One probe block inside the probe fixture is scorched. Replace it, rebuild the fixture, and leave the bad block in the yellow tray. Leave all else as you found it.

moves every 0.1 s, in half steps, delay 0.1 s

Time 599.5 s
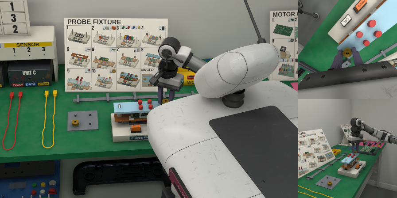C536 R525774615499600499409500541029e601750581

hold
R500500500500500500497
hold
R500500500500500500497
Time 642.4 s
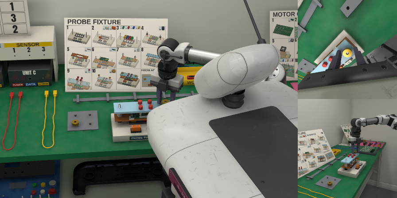C536 R525774615500600501591500458038e603712569

R500500500500470500500
R500500500500448500500
R500500500500438500500
R500500500500438500500
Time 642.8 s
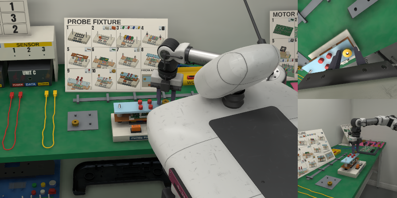C536 R525774615500600501599500483038e603714569

R500500500500438500500
R500500500500438500500
R500500500500438500500
R500500500501438498500
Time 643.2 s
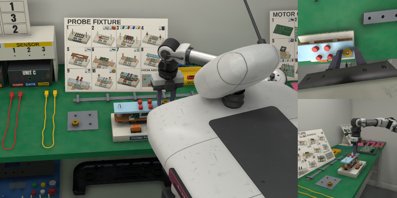C536 R525774615499600501596500529038e604719571

R498500499501438498500
R498500499500438500500
R500500500498438499500
R500502500498438499500
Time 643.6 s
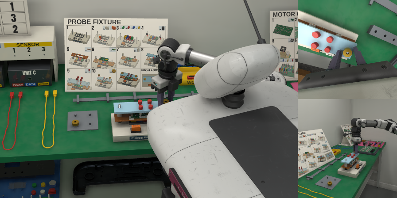C536 R525774615499600501572500569038e605723573

R500500500500438500500
R500500500500438500500
R500500500500438500500
R500500500500438500500
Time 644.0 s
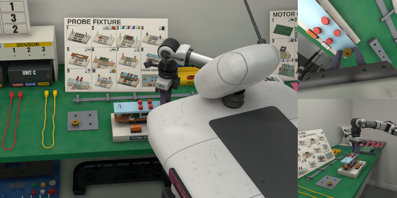C536 R525774615500600500533500594038e605728574

R500500500500438500500
R500500500500438500500
R500500500500438500500
R502500501500438500500
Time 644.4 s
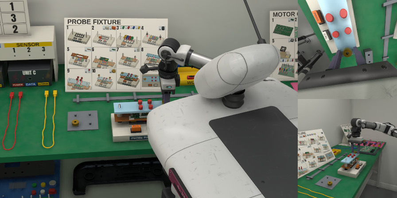C536 R525774615499600500488500599038e605732576

R500500500501438498500
R500500500501438498500
R500500500498436499500
R500500500498438499500
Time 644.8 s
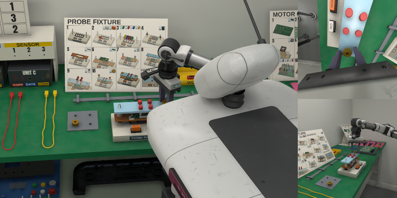C536 R525774615500600500444500583038e605735577

R498502499500438500500
R498502499500438500500
R500500500500446500500
R502500501500468500500
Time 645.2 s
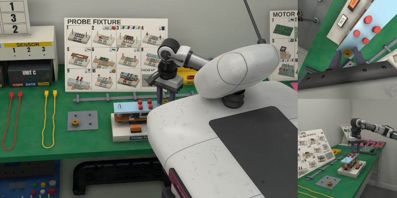C536 R525774615500600500413500550038e604738578

hold
R500500500
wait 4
R500500500500500500497
hold
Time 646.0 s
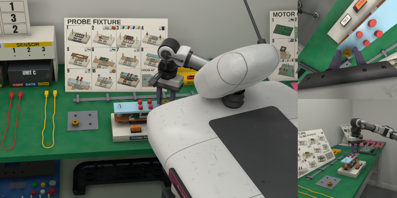C536 R525774615500600500409500542038e604739578

hold
hold
R500500500500500500497
hold
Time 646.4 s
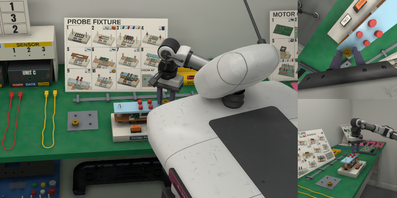C536 R525774615500600500409500542032e604739578

R500500500500500500497
hold
R500500500500500500497
hold
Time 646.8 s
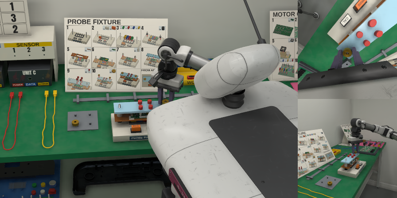C536 R525774615500600500409500542026e604739578

R500500500500500500497
hold
R500500500500500500497
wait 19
R500500500500504500500
R500500500500516500500
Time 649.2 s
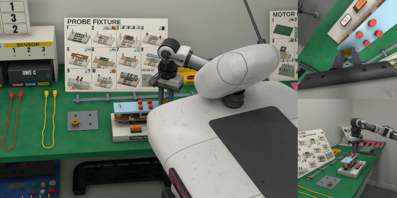C536 R525774615500600500409500542024e604739578

R500500500500526500500
R500500500500530500500
R500500500500532500500
R500500500500532500500
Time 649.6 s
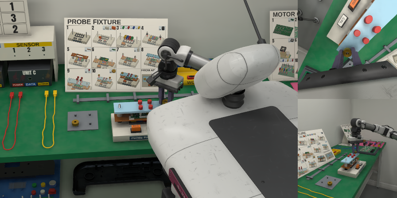C536 R525774615500600500417500556024e604738578

R500500500500532500500
R500500500500530500500
R500500500500530500500
R500500500500532500500
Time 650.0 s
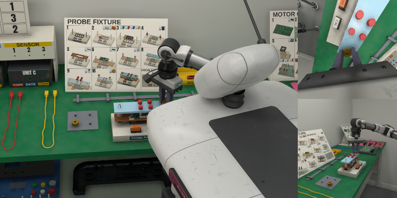C536 R525774615500600500432500574024e605736577

R500500500500532500500
R500500500500530500500
R500500500500530500500
R500500500500532500500
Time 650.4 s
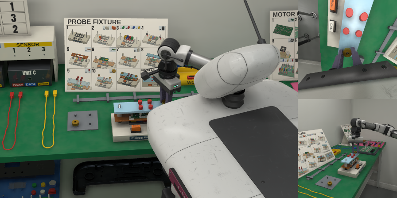C536 R525774615500600500451500587024e605734577

R500500500500532500500
R500500500500530500500
R500500500500530500500
R500500500502530501500
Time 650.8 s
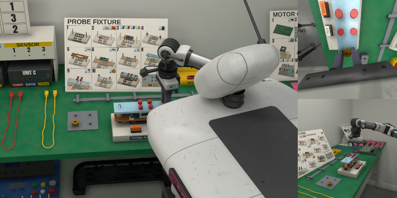C536 R525774615500600500473500596024e605733576

R500500500502528501500
R500500500500516500500
hold
hold
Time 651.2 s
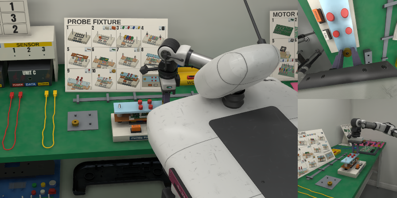C536 R525774615500600500491500600024e605731575

R500500500500508500500
R500500500500536500500
R500500500500562500500
R500500500500572500500
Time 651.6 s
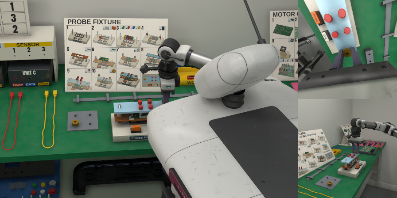C536 R525774615500600500502500600024e605730575

R500500500500572500500
R500500500500572500500
R500500500500574500500
R500500500502574501500
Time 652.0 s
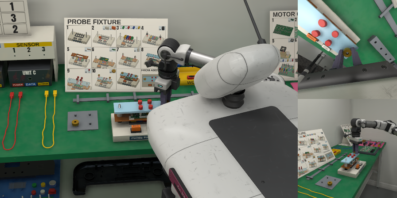C536 R525774615500600500553500585024e605725574

R500500500502572501500
R500500500500572500500
R500500500500572500500
R500500500500574500500
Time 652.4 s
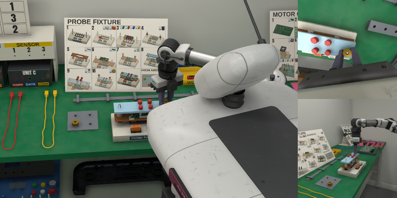C536 R525774615500600501589500545024e604720572

R500500500500574500500
R500500500500572500500
R500500500500572500500
R500500500500572500500
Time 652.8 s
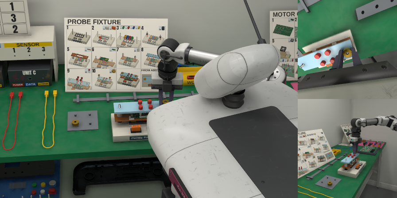C536 R525774615500600501600500493024e603714570

R500500500500500500500
hold
hold
hold
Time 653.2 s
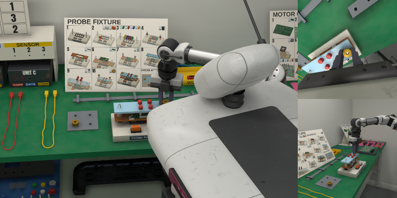C536 R525774615500600501598500479024e603713569

hold
R500500500500500500514
hold
hold
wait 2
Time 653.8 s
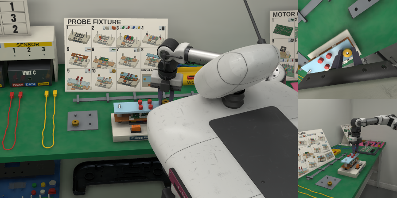C536 R525774615500600501598500479034e603713569

hold
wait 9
Re508534514
Re512566526
Re510578530
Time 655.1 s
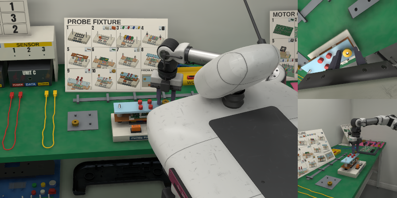C536 R525774615500600501598500479038e603715570

Re506578529
Re499580528
Re496580526
Re489580526
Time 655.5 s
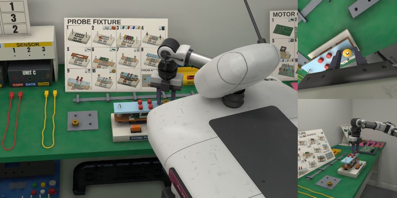C536 R525774615500600501598500479038e605732576

Re483576525
Re480576521
Re479568520
hold
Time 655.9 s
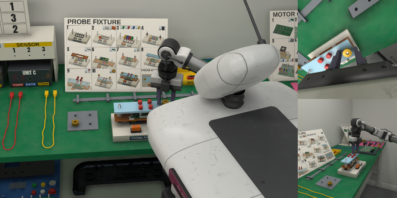C536 R525774615500600501598500479038e602749581

hold
hold
hold
R500500500500494500500
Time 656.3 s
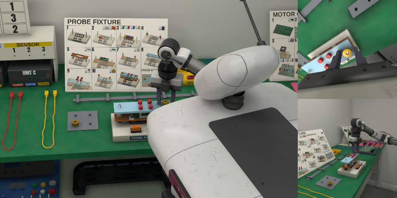C536 R525774615500600501598500479038e600754582

R500500500500474500500
R500500500500454500500
R500500500500446500500
R500500500500444500500
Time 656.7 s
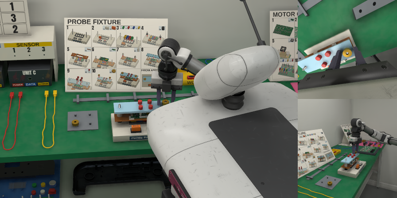C536 R525774615500600501600500497038e600754582

R500500500500442500500
R500500500500444500500
R498500499500444500500
R498500499500444500500
